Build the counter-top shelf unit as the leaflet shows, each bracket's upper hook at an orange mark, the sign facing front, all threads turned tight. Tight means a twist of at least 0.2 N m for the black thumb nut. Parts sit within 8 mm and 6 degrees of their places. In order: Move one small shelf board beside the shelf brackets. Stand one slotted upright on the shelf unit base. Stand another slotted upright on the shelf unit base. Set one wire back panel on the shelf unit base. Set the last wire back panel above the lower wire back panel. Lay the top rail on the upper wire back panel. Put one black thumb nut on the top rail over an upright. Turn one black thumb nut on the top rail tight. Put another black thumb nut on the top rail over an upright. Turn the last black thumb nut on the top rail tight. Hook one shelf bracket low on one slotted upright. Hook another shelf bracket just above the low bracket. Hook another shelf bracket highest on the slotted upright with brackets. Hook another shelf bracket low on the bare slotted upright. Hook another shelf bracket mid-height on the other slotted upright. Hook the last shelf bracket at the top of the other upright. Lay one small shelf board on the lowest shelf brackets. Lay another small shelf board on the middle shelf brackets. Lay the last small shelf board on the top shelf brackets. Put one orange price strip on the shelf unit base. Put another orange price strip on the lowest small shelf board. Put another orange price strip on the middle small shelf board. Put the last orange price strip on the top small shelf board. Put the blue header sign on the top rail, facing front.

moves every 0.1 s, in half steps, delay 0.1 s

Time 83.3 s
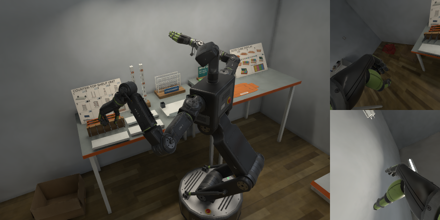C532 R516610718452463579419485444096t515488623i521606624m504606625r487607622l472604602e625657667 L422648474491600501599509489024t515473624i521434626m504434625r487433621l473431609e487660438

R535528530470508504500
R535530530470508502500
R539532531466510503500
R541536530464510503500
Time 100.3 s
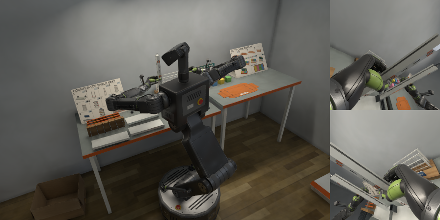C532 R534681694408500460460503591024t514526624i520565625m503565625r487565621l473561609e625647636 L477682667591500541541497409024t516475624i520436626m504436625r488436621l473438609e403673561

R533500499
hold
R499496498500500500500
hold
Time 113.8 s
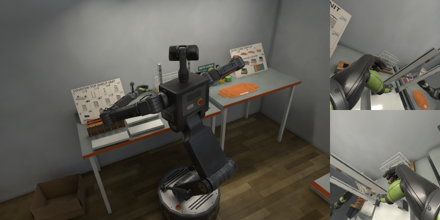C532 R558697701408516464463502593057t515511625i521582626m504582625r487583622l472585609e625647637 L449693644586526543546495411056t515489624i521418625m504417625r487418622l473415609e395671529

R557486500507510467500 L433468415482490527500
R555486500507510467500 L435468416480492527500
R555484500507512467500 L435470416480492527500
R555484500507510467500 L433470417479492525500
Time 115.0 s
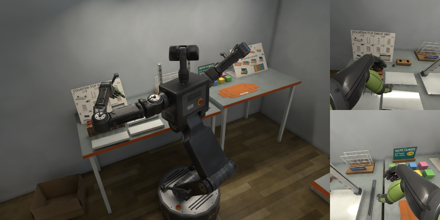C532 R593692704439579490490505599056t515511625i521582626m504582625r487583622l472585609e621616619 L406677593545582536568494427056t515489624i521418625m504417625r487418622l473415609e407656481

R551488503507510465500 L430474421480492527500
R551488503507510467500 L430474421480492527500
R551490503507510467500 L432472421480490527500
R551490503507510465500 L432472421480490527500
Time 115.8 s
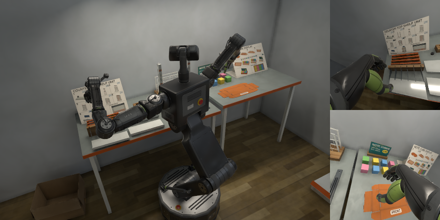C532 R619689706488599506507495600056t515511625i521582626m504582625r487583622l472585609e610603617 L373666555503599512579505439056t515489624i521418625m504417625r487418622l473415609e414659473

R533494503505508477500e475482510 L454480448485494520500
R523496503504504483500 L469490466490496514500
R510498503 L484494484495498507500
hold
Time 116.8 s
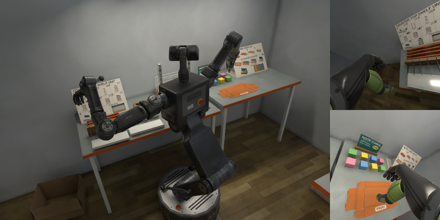C532 R625688706501600509510491599056t515511625i521582626m504582625r487583622l472585609e606600618 L365663547492600505581509442056t515489624i521418625m504417625r487418622l473415609e414660472

hold
R498500502 L498500502
hold
hold
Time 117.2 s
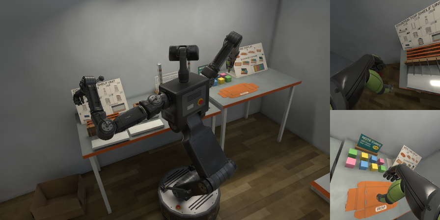C532 R625689707501600509510491599056t515511625i521582626m504582625r487583622l472585609e606600619 L365663547492600504581509441056t515489624i521418625m504417625r487418622l473415609e414660473

R500496500 L500496500
R500486500e496486503 L498486500e500488500
R500470500e498468502 L498470502e500470500
R498454502e500456500 L498456502e498456502
R498448502e498452498 L498448502e496452503
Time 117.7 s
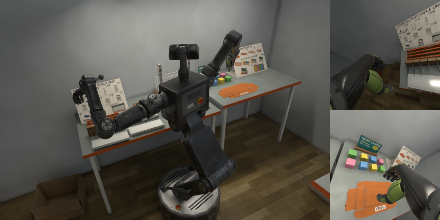C532 R625684706501600509510491599056t515511625i521582626m504582625r487583622l472585609e606594619 L365658547492600505581509442056t515489624i521418625m504417625r487418622l473415609e414654473

R498448502e496452499 L498448500e497454505
R500452500e498456498 L500454500e498454502
R500458500e500460500 L500460500e500458500
R500470500e505466503 L500472500e503464495
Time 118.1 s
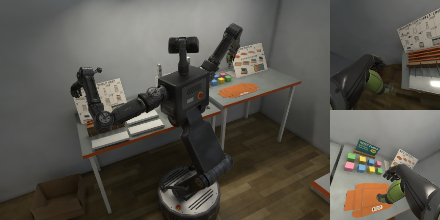C532 R625673706501600509510491599056t515511625i521582626m504582625r487583622l472585609e605585618 L365648547493600504581509442056t515489624i521418625m504417625r487418622l473415609e413645473

Re507480503 Le503478495
hold
hold
L500498500
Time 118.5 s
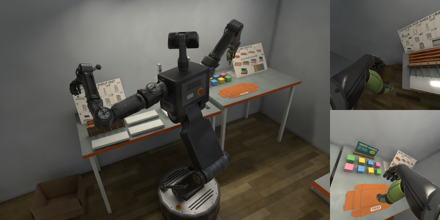C532 R625671707501600509510491599056t515511625i521582626m504582625r487583622l472585609e606582619 L365646547493600504581509442056t515489624i521418625m504417625r487418622l473415609e414642473

hold
B500500501
B500502509
B499505522
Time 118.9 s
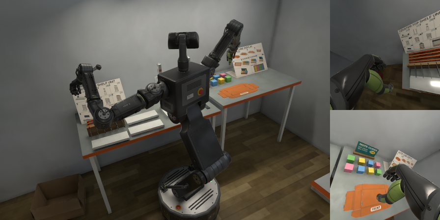C532 R624671707501600509509491599056t515511625i521582626m504582625r487583622l472585609e605582619 L365645546492600504581509442056t515489624i521418625m504417625r487418622l473415609e414642471

B498508536
B498511549
B497514560
B497516567
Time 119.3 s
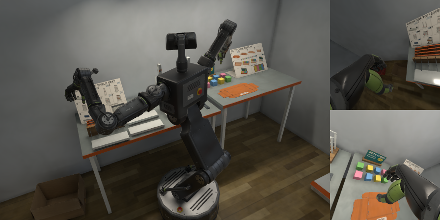C532 R593671718499600509492491599056t515511625i521582626m504582625r487583622l472585609e592582627 L365645516492600503590509456056t515489624i521418625m504417625r487418622l473415609e424642454

B496516572
B496516573
B496516571
B497515566
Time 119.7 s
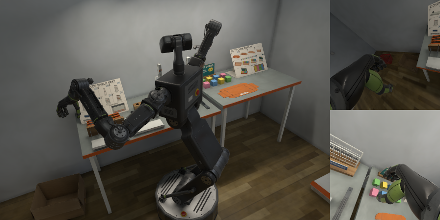C532 R557671723498600508474491596056t515511625i521582626m504582625r487583622l472585609e570582634 L371645481491600502596509474056t515489624i521418625m504417625r487418622l473415609e443642429

B497513558
B498511547
B499508534
B499505520
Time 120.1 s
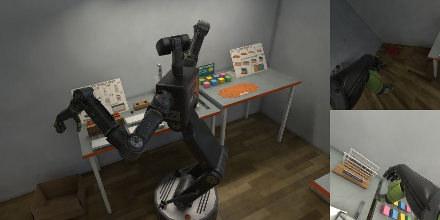C532 R528670722497600508460491591056t515511625i521582626m504582625r487583622l472585609e555582637 L380646456491600501599509489056t515489624i521418625m504417625r487418622l473415609e459642415

hold
hold
hold
hold
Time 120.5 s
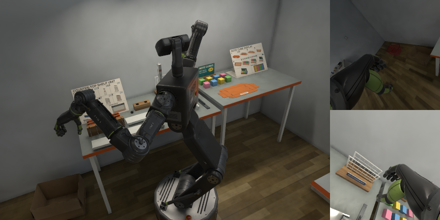C532 R526671722496600508459491591056t515511625i521582626m504582625r487583622l472585609e554582637 L381645454491600500599509490056t515489624i521418625m504417625r487418622l473415609e461642414

hold
hold
hold
Rt500496500i500506501m500503500r500496499l500499500
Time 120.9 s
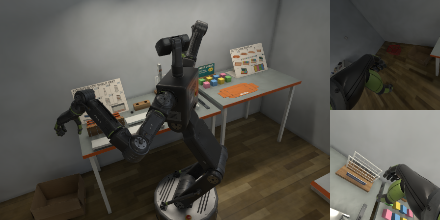C532 R526671722496600508459491591056t515511625i521582626m504582625r487583622l472585609e554582637 L381645454491600500599509490056t515489624i521418625m504417625r487418622l473415609e461642414

Rt500488501i501512501m500510501r501478491l502487500
Rt500481499i502519499m501518500r502462472l505465489
Rt500481498i502517498m502520500r503463456l507455465
Ri501512498m502515499r502479457l504468454
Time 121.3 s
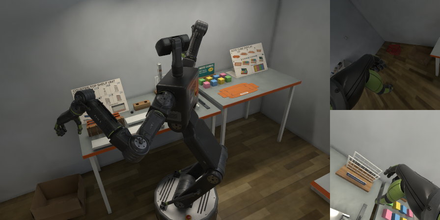C532 R526671722496600508459491591096t515491624i523603625m506602626r489542587l478542588e554582637 L381645454491600500599509490056t515489624i521418625m504417625r487418622l473415609e461642414

Rr501494474l502488464
Rl500500483
hold
R508500501t500509501i500490501m500490500r500501496l500501497
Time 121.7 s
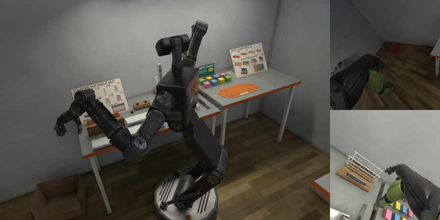C532 R526671722496600508459491591096t515488623i523605625m506606625r490540570l479538561e554582637 L381645454491600500599509490056t515489624i521418625m504417625r487418622l473415609e461642414

R531506504498500499500t500511501i500487501m500488500
R558512506t500514501i500488500m500488500
R583518508496500499500t500512500i500490499m500488500r500500499
R597526506t500513500i500489500m500488500
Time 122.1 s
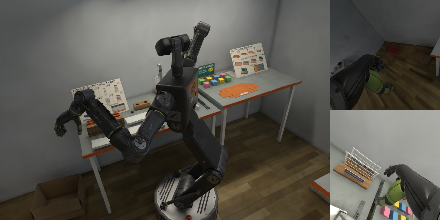C532 R538673723497600506459493591074t515502624i523590625m506593625r490541566l478539559e561586637 L381645454491600500599509490056t515489624i521418625m504417625r487418622l473415609e461642414

R600534504496502499500t500513500i500488500m500488500
R595542499494502498500t500513500i500488500m500488500
R586554496495500496500t500511500i500488500m500488500
R572566497495500496500t500509500i500488500m500488500
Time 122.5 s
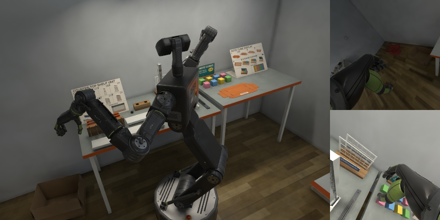C532 R558683723498600503459496591044t515518624i523575625m506577625r490540566l478539559e571595637 L381645454491600500599509490056t515489624i521418625m504417625r487418622l473415609e461642414

R551570501t500509500i500490500m500488500
R522546509497500497500t500508500i500495500m500495500
R482486519t500503500i500497500m500496500
R446440528i501500500m500499500e458464513
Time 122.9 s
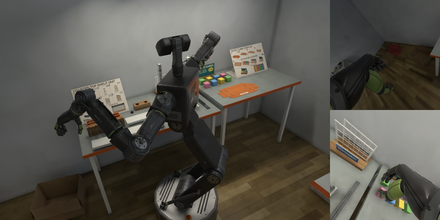C532 R564691725499600501459499591025t515527625i523566625m506567625r490540566l478539559e573602641 L382645454491600500599509490056t515489624i521418625m504417625r487418622l473415609e461642414

R422436538t500503499i500497499m500496499r500500499e446466521
R411462540t500502500i500499500m500499500r500499500e440480532
R403496537t500504499i500498500m500498499r500500499e441494539
R400518533t500507499i500497500m500497499r500500498l501500498e443504540
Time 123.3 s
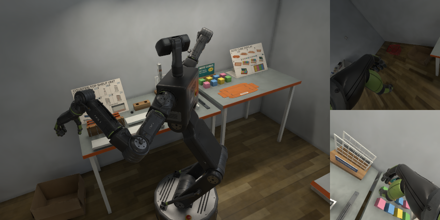C532 R546683733500600501459500591021t515528624i523565625m506565625r490540566l478539559e561597647 L381645454491600500599509490056t515489624i521418625m504417625r487418622l473415609e461642414

R400532529t499500500i500501500m500501500r500500501l501500500
R402538523t500498501r500500501
R403540521
R403542521
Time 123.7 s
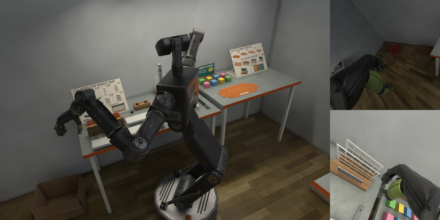C532 R522692739500600500459500591022t515529625i524565625m506565625r490540566l479539559e547600656 L381645454491600500599509490056t515489624i521418625m504417625r487418622l473415609e461642414

R404540520
R404540520
R406540518
R416538516
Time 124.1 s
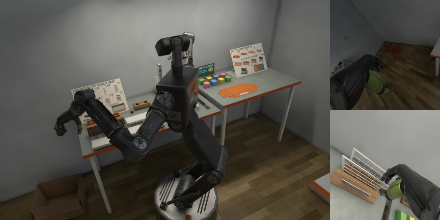C532 R502702743500600500460500591022t515528625i524566625m506565625r490540566l479539559e531607663 L381645454491600500599509490056t515489624i521418625m504417625r487418622l473415609e461642414

R435528513502498501500
R456516508
R481506503
hold
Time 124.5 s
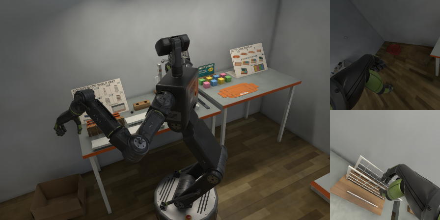C532 R494705745500600501459500591022t515528625i524566625m506565625r490540566l479539559e523612666 L381645454491600500599509490056t515489624i521418625m504417625r487418622l473415609e461642414

R503496499
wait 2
R501498498
hold
R501490498
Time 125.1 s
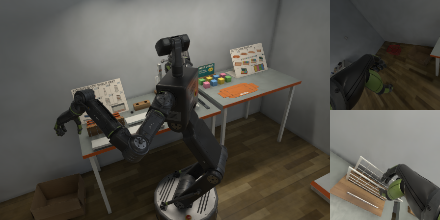C532 R494705745500600501459499591022t515528625i524566625m506565625r490540566l479539559e523612666 L381645454491600500599509490056t515489624i521418625m504417625r487418622l473415609e461642414

R503468499
R504442500
R508420501
R516408504
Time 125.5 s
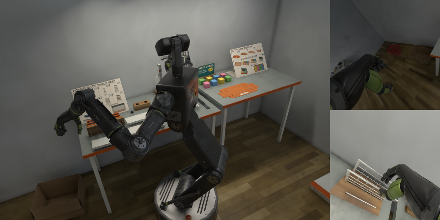C532 R495695745500600501459499591022t515528625i524566625m506565625r490540566l479539559e523605663 L381645454491600500599509490056t515489624i521418625m504417625r487418622l473415609e461642414

R524404510
R532404513
R535404514
R535406514
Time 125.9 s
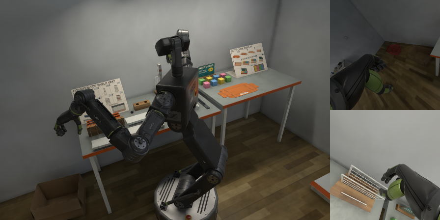C532 R501674748500600501459499591022t515528625i524566625m506565625r490540566l479539559e526597658 L381645454491600500599509490056t515489624i521418625m504417625r487418622l473415609e461642414

R532410513
R528420511
R523436507
R516456504500502500500
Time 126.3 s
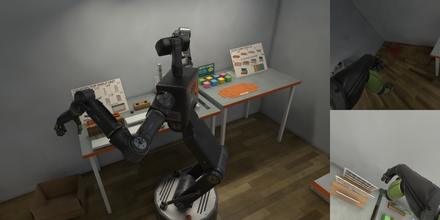C532 R507656751500600501459499591022t515528625i524566625m506565625r490540566l479539559e528594656 L381645454491600500599509490056t515489624i521418625m504417625r487418622l473415609e461642414

R507480503
hold
hold
hold
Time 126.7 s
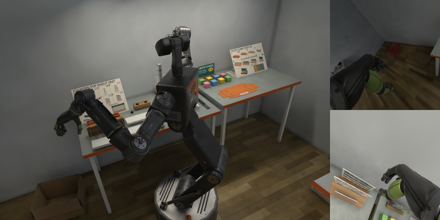C532 R508655751500600501459499591022t515528625i524566625m506565625r490540566l479539559e528594656 L381645454491600500599509490056t515489624i521418625m504417625r487418622l473415609e461642414

R501498498
hold
R503496497
hold
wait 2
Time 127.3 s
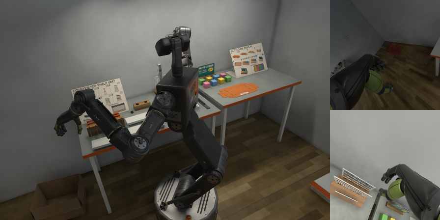C532 R508655751500600501459499591022t515528625i524566625m506565625r490540566l479539559e528594656 L381645454491600500599509490056t515489624i521418625m504417625r487418622l473415609e461642414

B501501498
B504504489
B509508475
B515513461
B521518449
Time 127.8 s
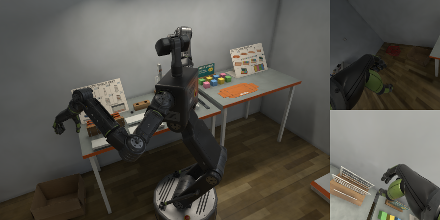C532 R519655749500600501466499594022t515528625i524566625m506565625r490540566l479539559e532594653 L372645462491600501598509483056t515489624i521418625m504417625r487418622l473415609e448642416

B525521439
B527523431
B528524428
B529524427
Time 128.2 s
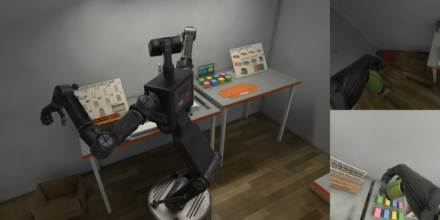C532 R542655741500600501482499598022t515528625i524566625m506565625r490540566l479539559e540594642 L348646483492600502594509467056t515489624i521418625m504417625r487418622l473415609e411642427

B528522430
B525521436
B521518445
B517515456
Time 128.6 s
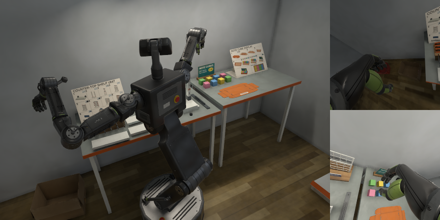C532 R570655726500600501504499600022t515528625i524566625m506565625r490540566l479539559e546594631 L324646517493600504584508447056t515489624i521418625m504417625r487418622l473415609e378642445

R506498498 B512510470
B506505485
hold
hold
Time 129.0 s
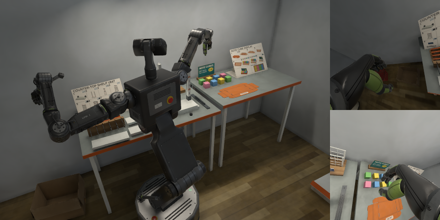C532 R577655721500600501510499599022t515528625i524566625m506565625r490540566l479539559e548594628 L319646527493600504581508442056t515489624i521418625m504417625r487418622l473415609e369642452

hold
hold
hold
hold
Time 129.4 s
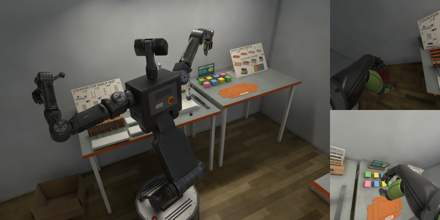C532 R578655721500600501510499599022t515528625i524566625m506565625r490540566l479539559e548594628 L320645526492600504581509442056t515489624i521418625m504417625r487418622l473415609e369642452

hold
hold
hold
hold
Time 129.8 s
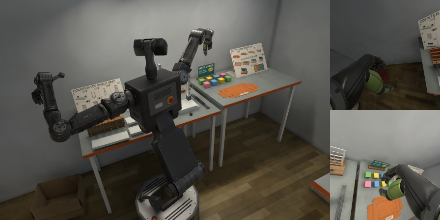C532 R578655721500600501510499599022t515528625i524566625m506565625r490540566l479539559e548594628 L320645526492600504581509442056t515489624i521418625m504417625r487418622l473415609e369642452

R500496500502500502500
R502496500504500501500
R504496501506498503500
R505494503509498505500
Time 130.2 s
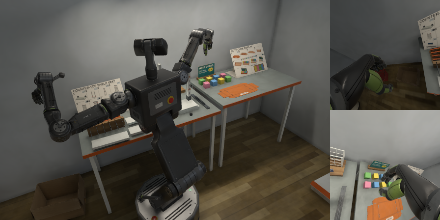C532 R578654721499600504510496599022t515528625i524566625m506565625r490540566l479539559e549594627 L320645526493600504581509442056t515489624i521418625m504417625r487418622l473415609e369642452

R507492505513498506500
R507492505515500508500
R509492507517500508500
R509490507519500509500e526506482
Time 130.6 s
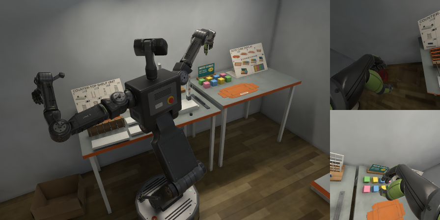C532 R579653723494599515509486599022t515528625i524566625m506565625r490540566l479539559e554595624 L320645526492600504581509442056t515489624i521418625m504417625r487418622l473415609e369642452

R509490509522500511500e530508482
R510488511524500511500e533512479
R512488511526502511500
R510492511526504511500
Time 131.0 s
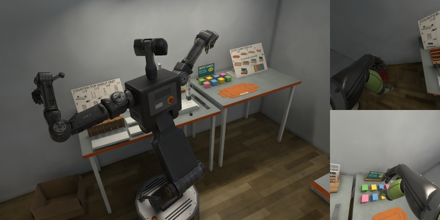C532 R581651726486594531512470595022t515528625i524566625m506565625r490540566l479539559e562597619 L320645526492600504581509442056t515489624i521418625m504417625r487418622l473415609e369642452

R508490511526506513500
R506492511526508513500
R504492514526508515500e537532479
R502492514524510515500e534534483
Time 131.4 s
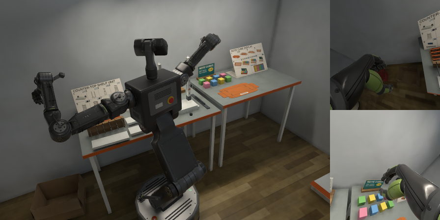C532 R582649730480586548519456588022t515528625i524566625m506565625r490540566l479539559e570603614 L320645526492600504581509442056t515489624i521418625m504417625r487418622l473415609e369642452

R498496514522512515500e534540483
R492496515522512515500e532544485
R486498514518512516500
R482498515514514514500
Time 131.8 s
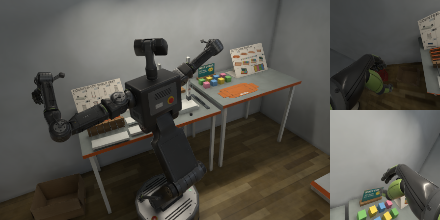C532 R581648734475573564534445576022t515528625i524566625m506565625r490540566l479539559e577612611 L320645526492600504581509442056t515489624i521418625m504417625r487418622l473415609e369642452

R478500515512514512500
R476502515508514511500e518556500
R476504513502516512500e513554506
R477508511495516509500e506548513
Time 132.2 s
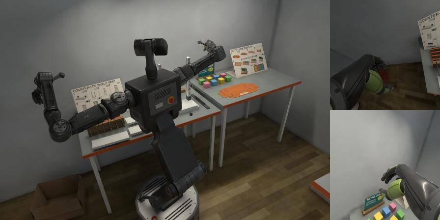C532 R576648738476567570547445568022t515528625i524566625m506565625r490540566l479539559e581624611 L320645526492600504581509442056t515489624i521418625m504417625r487418622l473415609e369642452

R475510511491514505500e500548516
R471514508486510502500e497544519
R466514505482508499500e493542521
R460514500475504497500e488536528
